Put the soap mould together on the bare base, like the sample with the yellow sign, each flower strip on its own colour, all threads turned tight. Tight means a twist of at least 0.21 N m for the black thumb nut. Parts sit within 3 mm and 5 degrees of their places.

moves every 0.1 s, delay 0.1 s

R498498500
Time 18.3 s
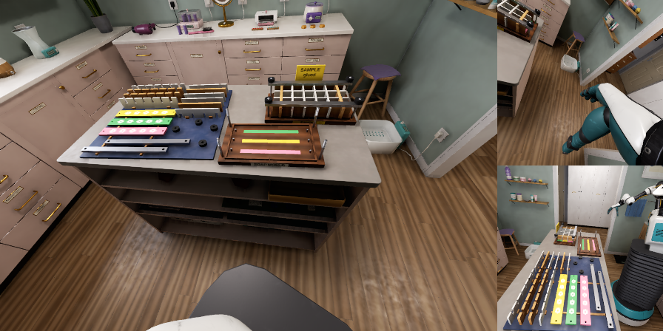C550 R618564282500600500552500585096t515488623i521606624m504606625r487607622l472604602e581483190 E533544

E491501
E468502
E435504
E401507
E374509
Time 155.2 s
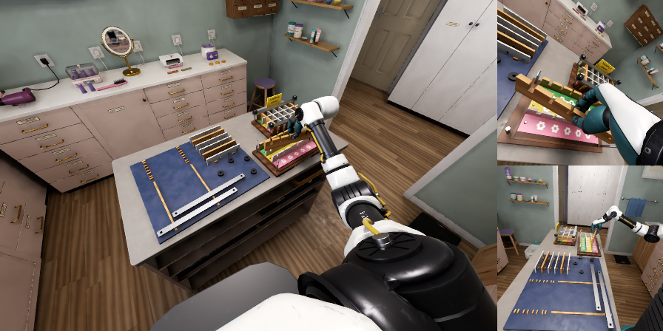C548 R552629409499600503456497590005t516538624i524557626m507558625r490543556l478542551e573602310 E474548

R533519493497485495500
R517531496497492493500
R506535498497498492500
R499531499497501492500
R499522499498501493500
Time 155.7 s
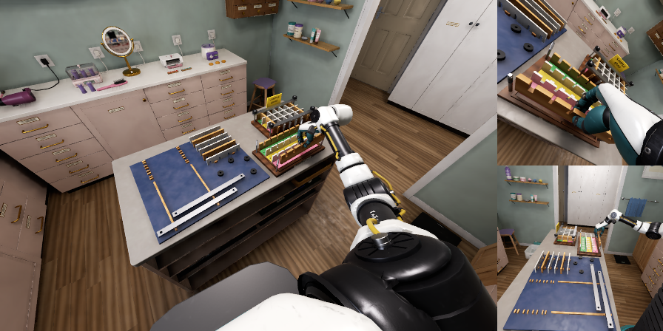C548 R561642408509600498445506583005t516538624i524557626m507558625r490543556l478542551e572602310 E474548

R499511499
hold
hold
hold
R499498498
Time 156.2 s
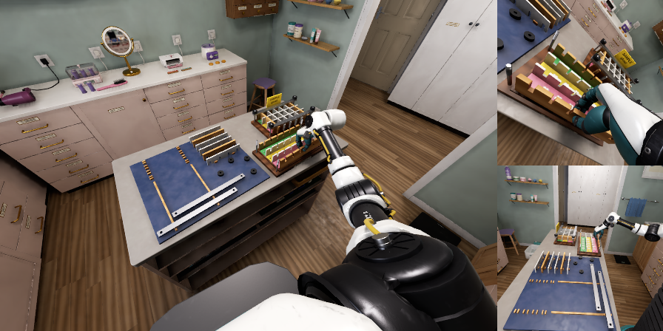C548 R561646408512599497445509583005t516538624i524557626m507558625r490543556l478542551e570603311 E474548

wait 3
R499501499
R500503499t504518494
R500504499
R500502499
R498501500
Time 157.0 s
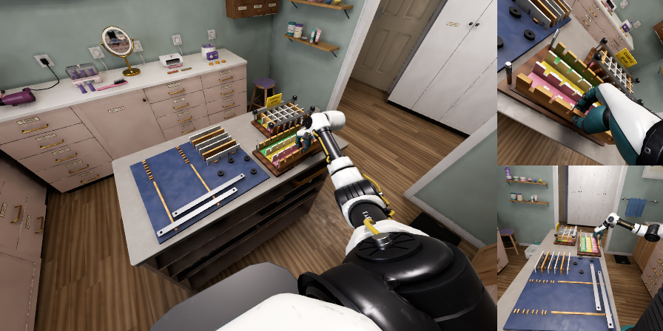C548 R561648408512599497446509583005t516537625i524557626m507557625r490543556l478542551e569604311 E474548

R497499501
R497499501
R498499501
R498499502
hold
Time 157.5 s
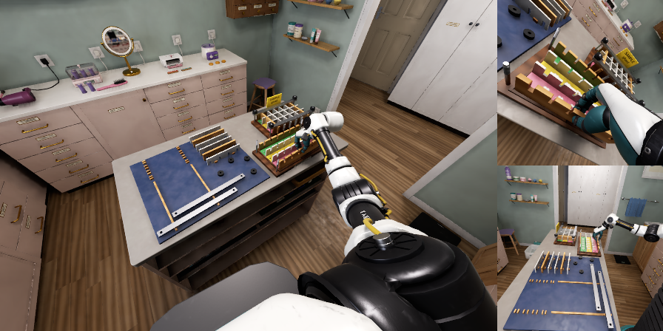C548 R560649409512599497445509583005t516537625i524557626m507558625r490543556l478542551e567603312 E474548

R499499498503500502500
R501500494506499504500
R503502493507499506500
R503501494506498506500
R501502495504498505500
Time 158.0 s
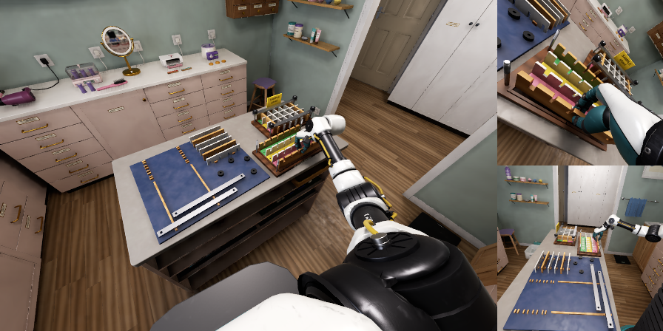C548 R561650409507600504444501583005t516537625i524557626m507558625r490543556l478542551e573604307 E474548

R499501497502498504500
R499502498500499504500
R500501499499500503500
R501502499498500503500
R501503499498500502500
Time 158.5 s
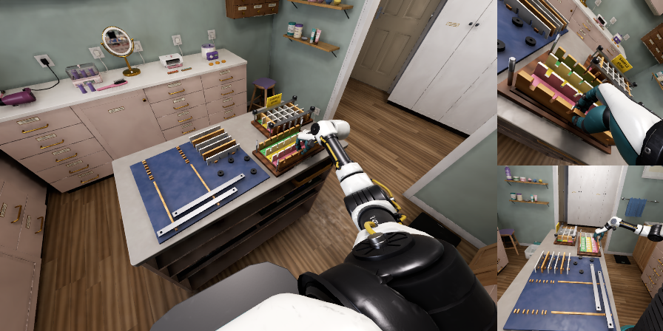C548 R561651408500600506443495582005t516537625i524557626m507557625r490543556l478542551e575604307 E474548

R501505500498500502500
R501506500498500502500
hold
Rt501518493m499493497
hold
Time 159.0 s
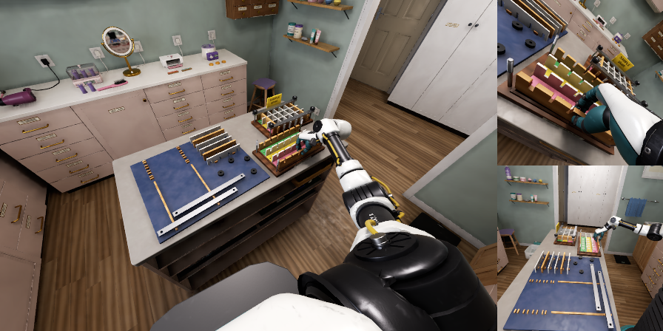C548 R561651409497600503443495582005t517537625i524557625m507557624r490543556l478542551e574603309 E474548

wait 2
R500497498
R500490498
R500484499500500499500
R499482499500500497500
R499487498498501493500
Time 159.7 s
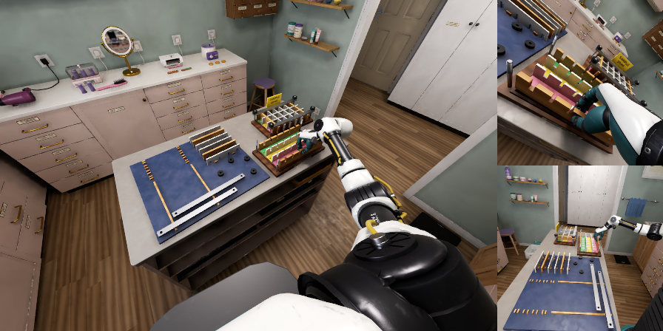C548 R561648408497600503443496582005t517537625i524557625m506557624r490543556l478542551e575602308 E474548

R499493498497501490500
R498498499496501490500
R499500500497501491500
R499500499498500494500t500518493i499491497m499493497
hold
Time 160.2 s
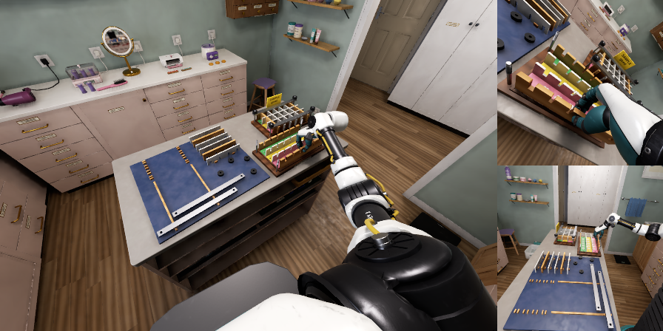C548 R562647408511599498444508583005t517537625i524557625m506557624r490543556l478542551e570603311 E474548

hold
hold
hold
R499497499
hold
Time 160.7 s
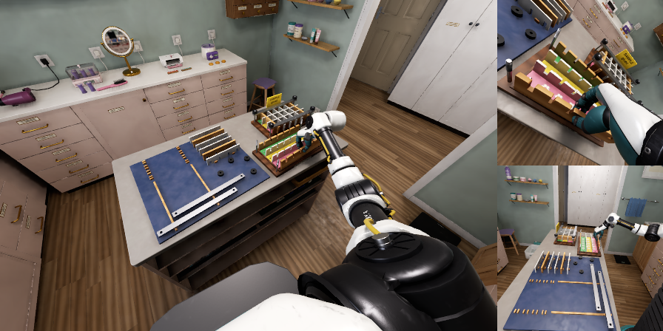C548 R562647408513599498444509582005t516537625i525557626m506558625r490543556l478542551e569603311 E474548

hold
hold
R499497498501501500500
R499497498501502499500
R499497498501502499500
R498497498501502499500
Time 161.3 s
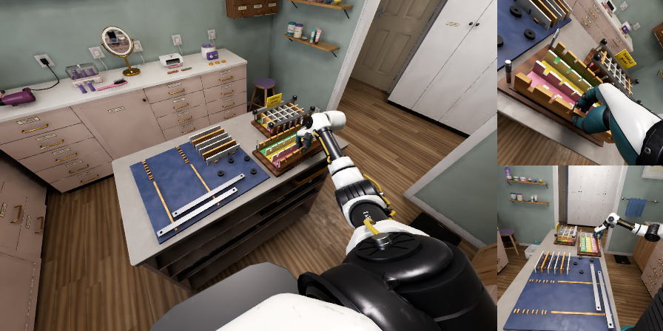C548 R562647408513599499445508583005t516537625i525557626m506558625r490543556l478542551e569604310 E474548

R499497498
R499497498
hold
Rt499518494
hold
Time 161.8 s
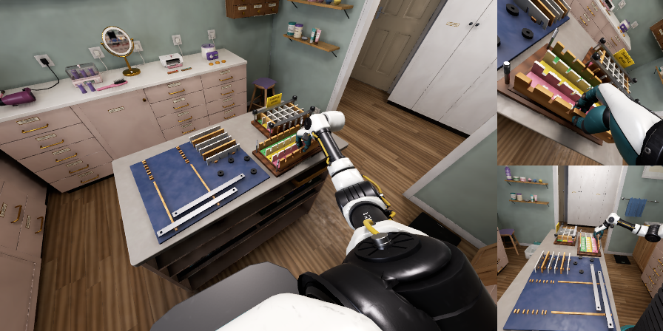C548 R561647408514599499447508584005t516537625i525557626m506558625r490543556l478542551e570604310 E474548

hold
R500500498
R500502497
R500503497
R499502498
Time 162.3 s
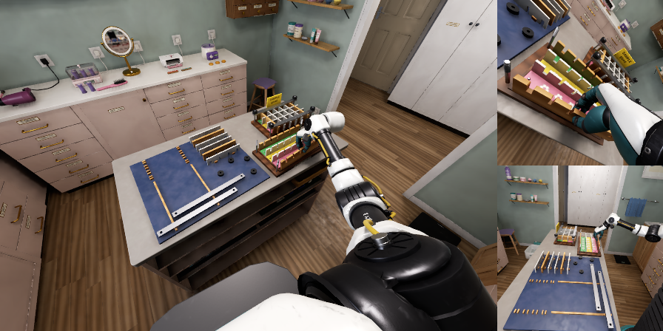C548 R562648408514599499447508584005t515537625i525557626m506558625r490543556l478542551e570604309 E474548

R498500500
R497499502
R497499503
R497499503
R496498503t501519493m500493497
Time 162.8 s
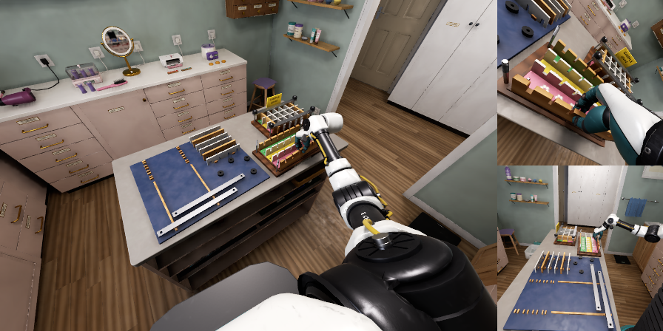C548 R561649409514599499447508584005t515537625i525556626m506558625r490543556l478542551e568604311 E474548

R497498502501500500500
R500500498503500502500
R502501495506500504500
R503501492506499506500
R502501493505498506500
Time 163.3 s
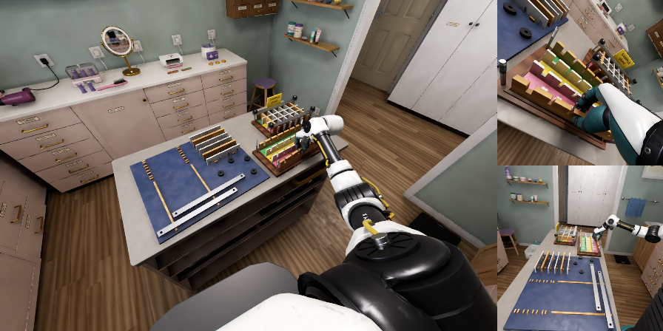C548 R561650409509599505446501584005t515537625i525557626m506558625r490543556l478542551e571605308 E474548

R500501495503498505500
R499502497502498504500
R499501498500498504500
R500502498499498503500
R500502499498499503500
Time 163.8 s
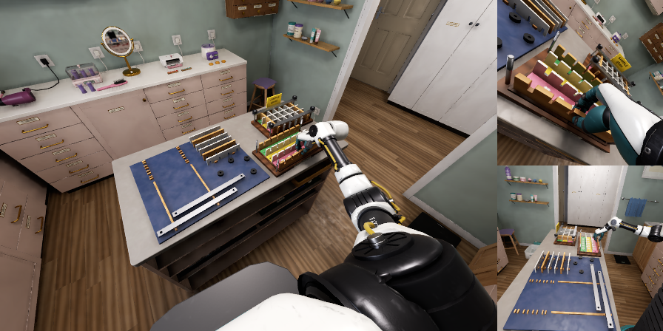C548 R561652408502600507444496582005t515537625i525557626m506558625r490543556l478542551e574605306 E474548

R500501499498500503500
R500501499
R501501499499500502500
hold
Ri497490496
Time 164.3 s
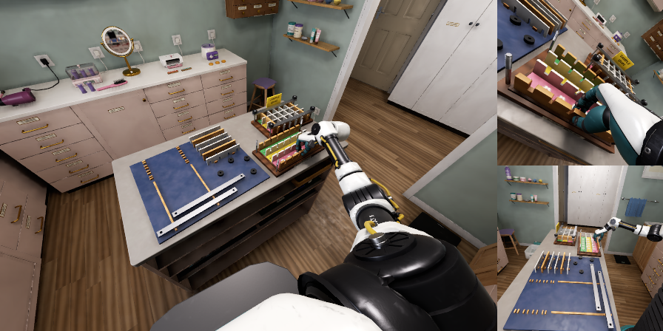C548 R561653409498600504444495583005t515537625i525557626m506558625r490543556l478542551e574604308 E474548

hold
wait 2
Rt501510497i499495499m500496499
R499497499t500499500i501500500m500499500
Rt500498500i500502500m500502500
Rt500496500i500504500m500504500
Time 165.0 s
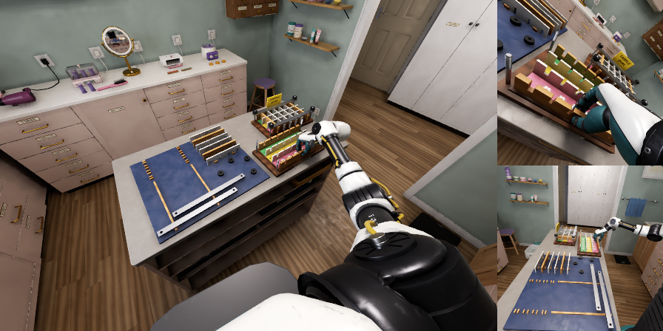C548 R561653409498600504444496583008t515535625i524558626m506559625r490543556l478542551e574604308 E474548

Rt500491499i500509499m500510499r500499502l500499501
R499496498i500508499m500508500r500499504l501498505
R499488498t500495499i500504499m500503500l501499504
R500478498i500501500r500499506l501498504
R500468499l501499504
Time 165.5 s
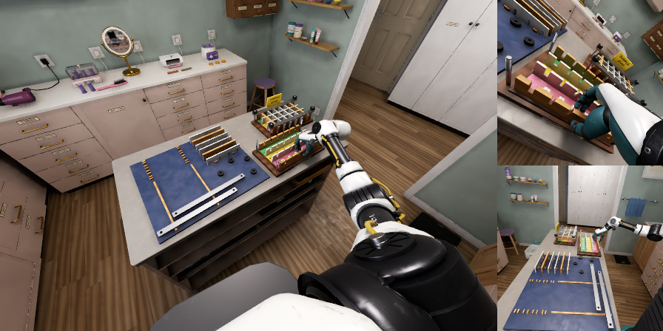C548 R561650409499600504444495582024t515527624i524566625m506566625r490541561l478540555e575603307 E474548

R499463499r500499505
R499464498r500500502l500501503
R499470498r500500502l500500501
R500482498l500500501
R499491499
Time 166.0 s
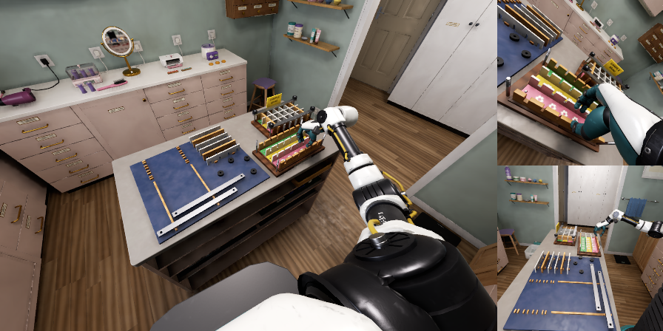C548 R561636409499600505444495582024t515527624i524566625m506566625r490540566l479539559e579599308 E474548

R499497499
hold
hold
B501501501
B506507509
B516517524
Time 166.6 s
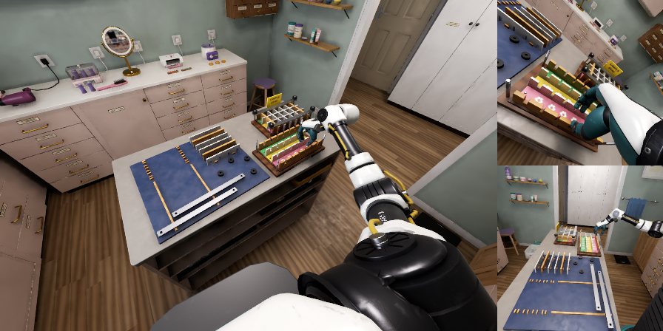C548 R561636409498600504444495582024t515527624i524566625m506566625r490541566l479539559e578598309 E474548

B527529540
B534537550
B537541554
B534537549
B526529538
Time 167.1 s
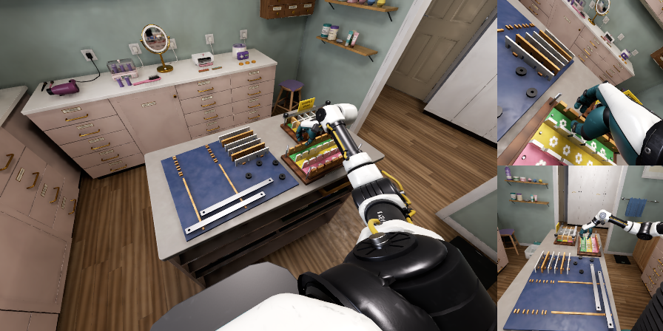C548 R560636408499600504444496582024t515527624i524566625m506566625r490541566l479539559e576599309 E474548

B514516522
hold
hold
hold
hold
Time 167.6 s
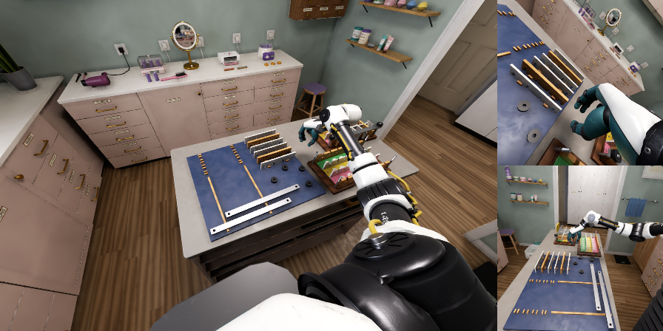C548 R562635408498600505444495582024t515527624i524566625m506566625r490541566l479539559e580598308 E474548

hold
hold
hold
hold
hold
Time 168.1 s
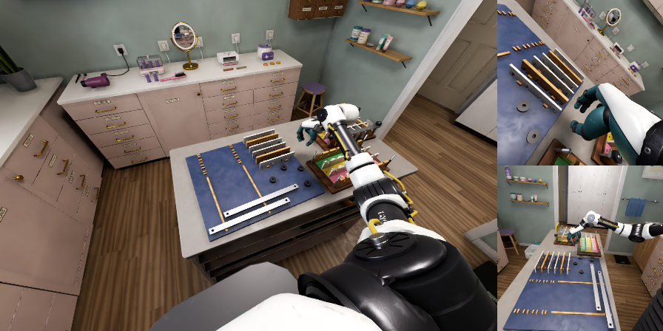C548 R561636408499600504444496582024t515527624i524566625m506566625r490541566l479539559e580598308 E474548

hold
hold
R488498502500501500500t500503500i500496500m500496500
R477498505500503500500
R462498510500505500500t500503500i500496500
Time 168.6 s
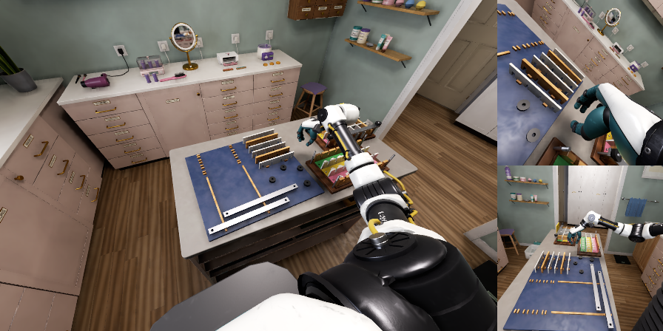C548 R559636409498600504444495583020t516529624i524564625m506564625r490541566l479539559e576600309 E474548

R454498513500506500500t500499500i499500500m501500500
R445498516501507500500t500508498i499496499m500496498r500500499l500500499
R443499516501507500500t499502500i500499500m500499500r500499500l501500500
R442500516501507500500t500509498i499495499m499495499r500500499l500500499
R447504515501507500500t500498501i500501501m500501501r500500501l500500501
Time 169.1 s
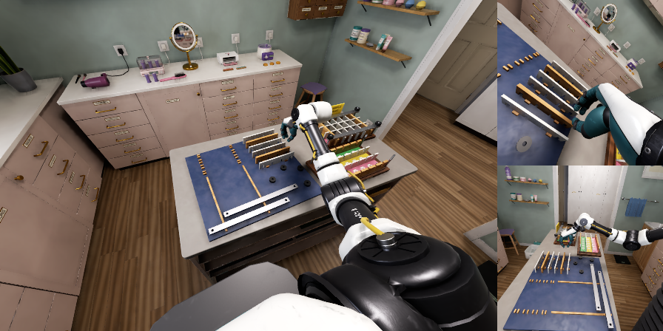C548 R536636416498600505453495588011t515534623i523560625m506560624r490540566l479539559e553605316 E474548

R461516511501505500500t501508498i499496499m500496499r500500499l500500499
R477528505500503500500t500496502i501502501m500503501r500500501l500500501
R491531501
R498526499501501500500i501503501m500503501
R500515498
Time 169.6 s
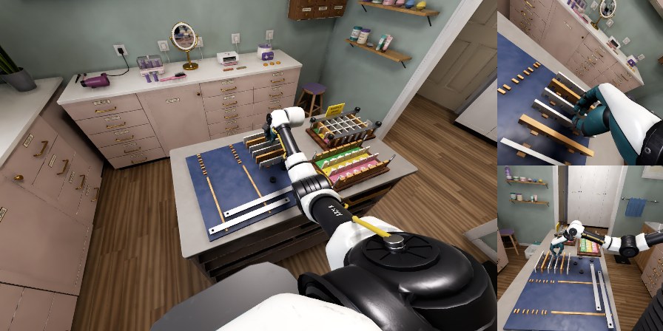C548 R523646420498600505459495591012t515534624i524560625m506561625r490540566l478539560e541606317 E474548

hold
hold
hold
hold
hold
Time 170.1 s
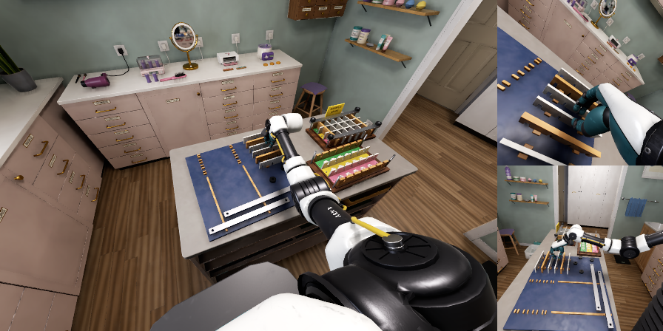C548 R523649420498600506459494591014t515533625i524561626m506561625r490540566l478539560e541607316 E474548

R501504499
R501511498
R501515498
R500514498
R500508499
hold
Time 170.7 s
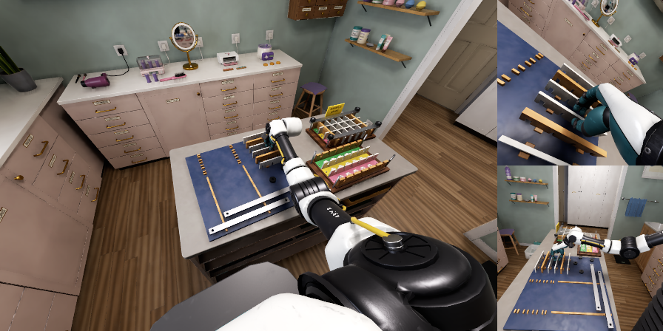C548 R523655420498600506459494591014t515533625i524561626m506561625r490540566l478539560e540607316 E474548

R499498498
Rt500507500i500494500m500495500
hold
Rt500507500i500494500m500495500
Rt500504500i500493500m500495500
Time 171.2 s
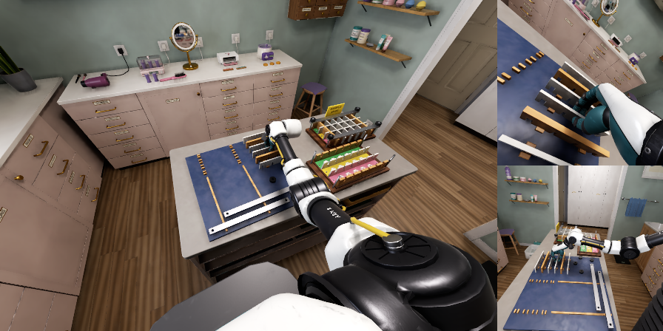C548 R523656420498600506459494591004t515538625i524557626m506557625r490540566l478539560e540607316 E474548

Rt500505498i499497499m500499499
Rt501511496i498495497m500497498r500500498l501500498
Rt501517494i497493496m500495497r500500497
Rt502519493i498492495m500493497r500500497l501501497
Ri498491496r500500497
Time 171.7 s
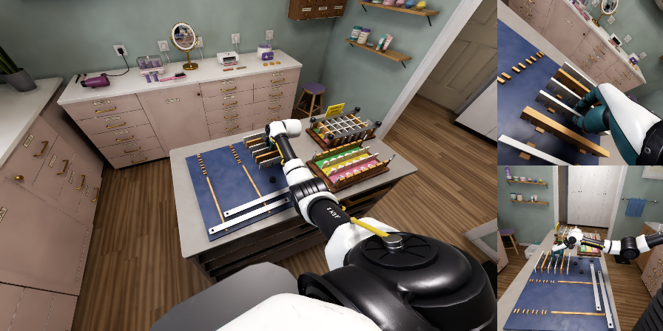C548 R523656420498600506459494591001t515540625i523556626m507556625r490540564l479539558e540607316 E474548

Rt502517494i498490496r500500497l501500497
Rr500500497l500500498
hold
Rr500500497l500500498
hold
R499495499r500501497l500501498
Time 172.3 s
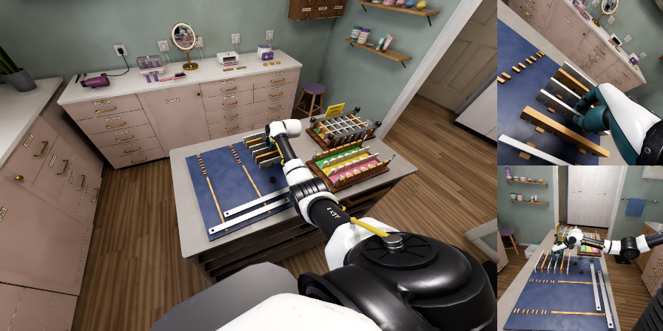C548 R523656420498600506459494591001t515540625i523556626m507556625r490540559l479540554e540607316 E474548

R499490499
R500483499
R500477498m499492496r500501499l500501499
R500470498
R500463498
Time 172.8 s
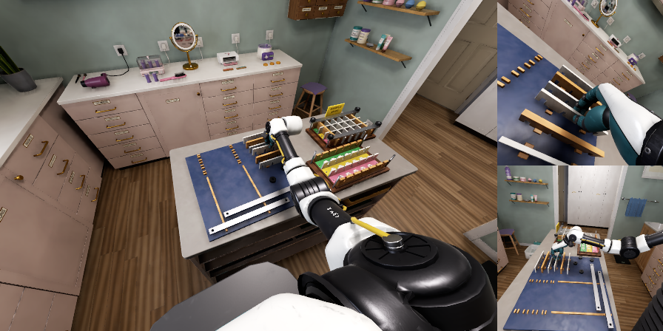C548 R523650420498600506459494591001t515540625i523556626m507556625r490541557l478541552e541607316 E474548

R500457499t503516494r499501499l500501499
R499456499
R499461498
R499470498
R500480498
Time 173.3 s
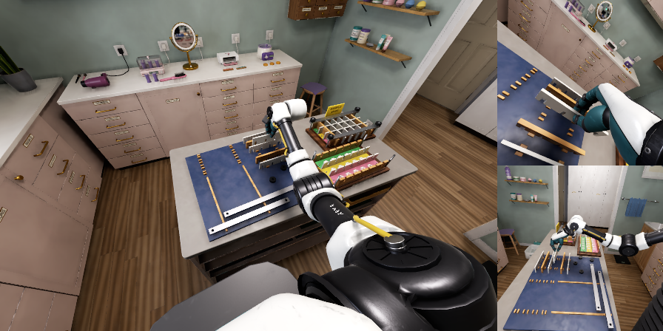C548 R523632420498600506459494591001t515540625i523556626m507556625r490542556l478542551e543604319 E474548

hold
R500495499
hold
hold
hold
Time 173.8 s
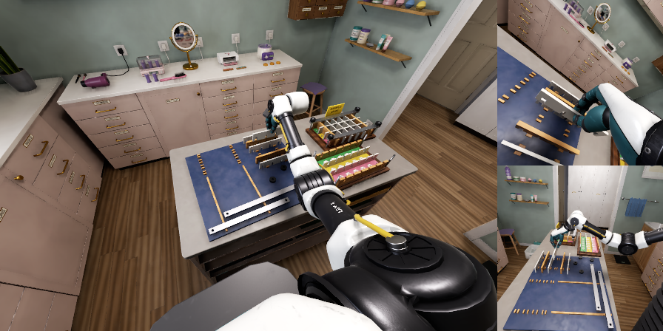C548 R523629420498600506459494591001t515540625i523556626m507556625r490542556l478542551e542603319 E474548

R505498495500503500500
R512498493500507500500
R521498489500512500500
R527498487499517500500
R535498484499521499500
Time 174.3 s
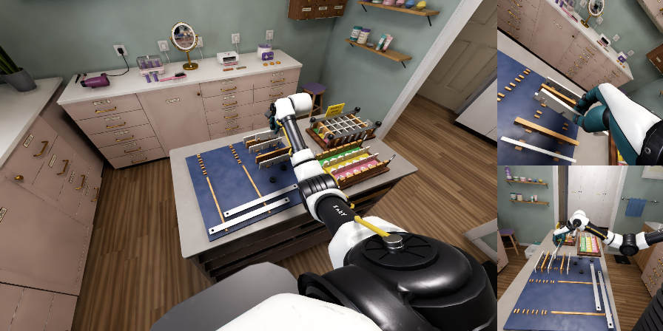C548 R530629417499600505472494596001t515540625i523556626m507556625r490542556l478542551e548606316 E474548

R541497482500525499500
R545498480500526499500
R546497479500528499500
R546498480499528499500
R546497480499528499500
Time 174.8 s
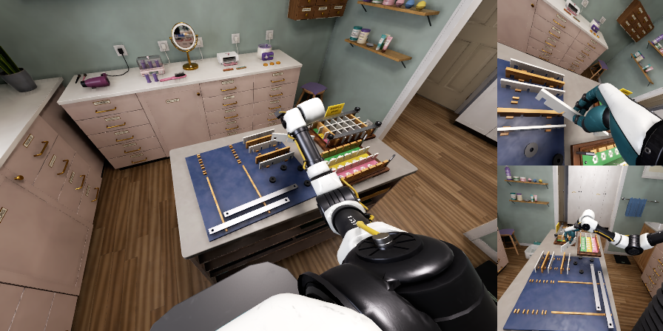C548 R551628409502600505515495599001t515540625i523556626m507556625r490542556l478542551e561610308 E474548

R546498480499528499500
R546497480499527499500
R546498480499528499500
R546497480499528499500
R546497480499528499500
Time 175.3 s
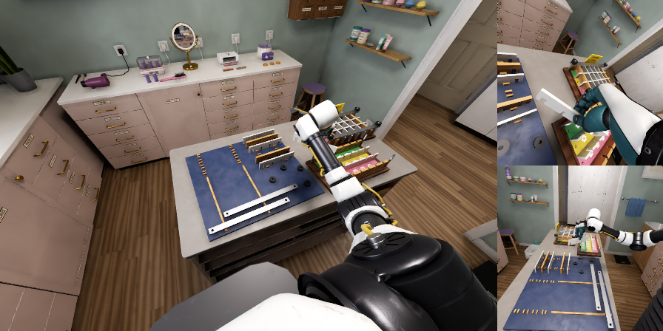C548 R573628400505600502557496582001t515540625i523556626m507556625r490542556l478542551e573608304 E474548

R546497480499528499500
R545497480499527499500
R542498481500525499500
R537499484500522499500i499491497r500501500
R531503486500519499500
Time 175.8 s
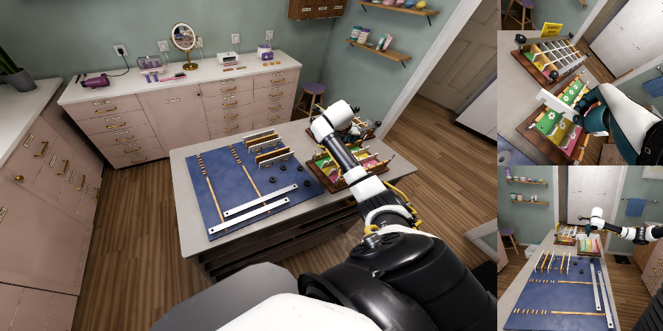C548 R594628392506600499586495551001t515540625i524556626m507556625r490543556l478542551e583602301 E474548

R519511491499512500500
R510520494499507500500
R503524497
R500522499
R500514499500500499500
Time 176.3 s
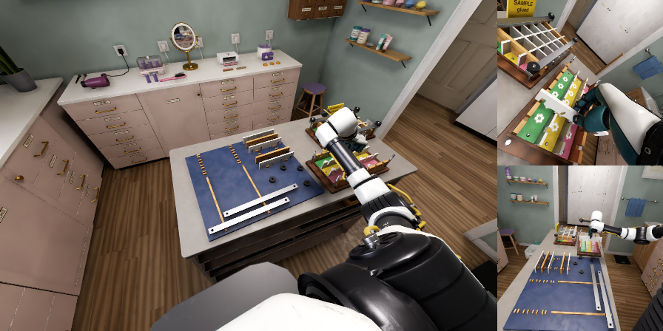C548 R600637389505600497591496541001t516540625i525556626m507556625r490543556l478542551e583604300 E474548

hold
hold
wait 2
R501498502501501500500
R503499504501502500500
hold
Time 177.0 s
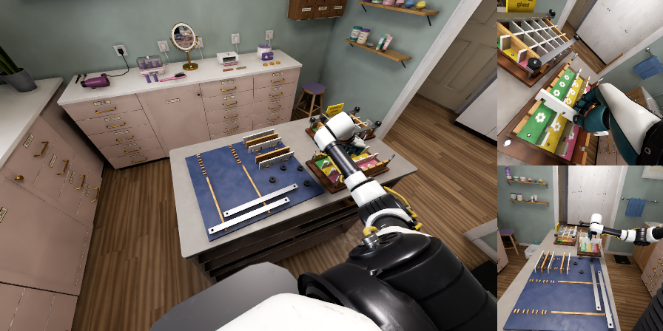C548 R600639390506600498592495540001t516540625i525556626m507556625r490543556l478542551e581604301 E474548

R501499501
hold
hold
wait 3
R499499499500499500500
R499500499
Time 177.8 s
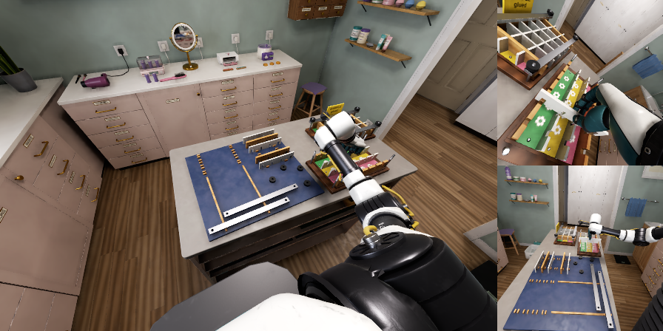C548 R601639391506600498592495539001t516540625i525556626m507556625r490543556l478542551e581605301 E474548

R499502499
R499504499
R499507499
R499509499
R499509499
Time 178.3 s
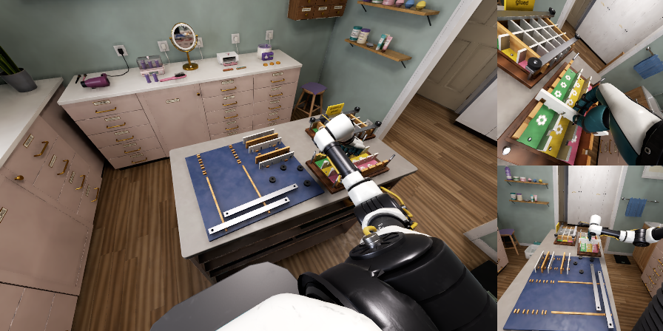C548 R601643391506600498592495540001t516540625i525556626m507556625r490543556l478542551e580606301 E474548

R499506499
R499502499
R499500499
hold
hold
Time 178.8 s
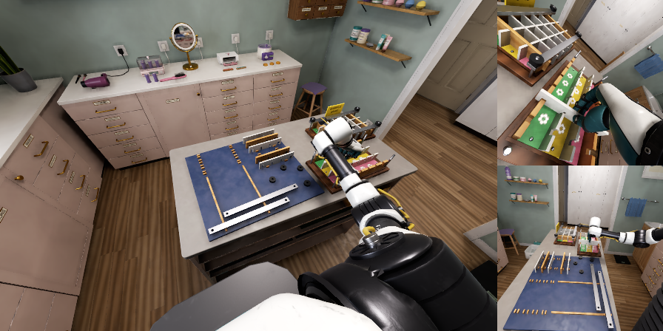C548 R601645391506600498592495540001t516540625i525556626m507556625r490543556l478542551e579607301 E474548

hold
R500499499
R500500499
R499501498
R498501498
R499501499
R501501499
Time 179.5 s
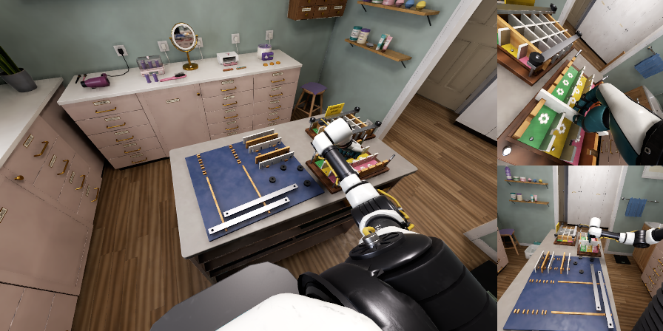C548 R601646391506600498592495540001t516540625i525556626m507556625r490543556l478542551e579607300 E474548

R501501499
R500501499
R499504499
R499506499
R499508499
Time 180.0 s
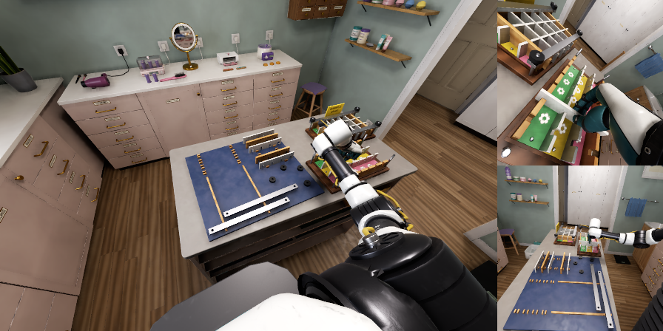C548 R601648391506600498592495540001t516540625i525556626m507556625r490543556l478542551e578608300 E474548

R499507499500500500500
R499505499
R499503499
R499501499
hold
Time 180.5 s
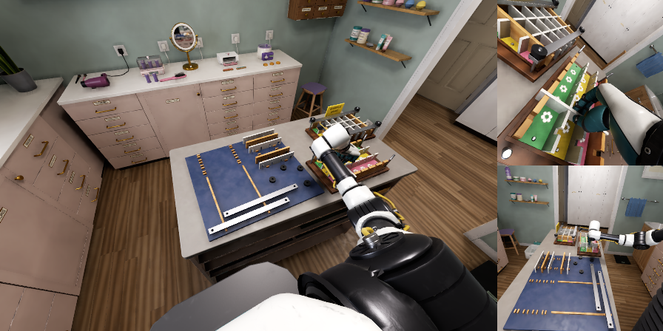C548 R601651391506600498592495540001t516540625i525556626m507556625r490543556l478542551e577609300 E474548

hold
R499499499t502508497i499495498m499496498
R499498499t500499500i500499500m500499500
Rt500498500i500502500m500502500
Rt500497500i500505500m500505500
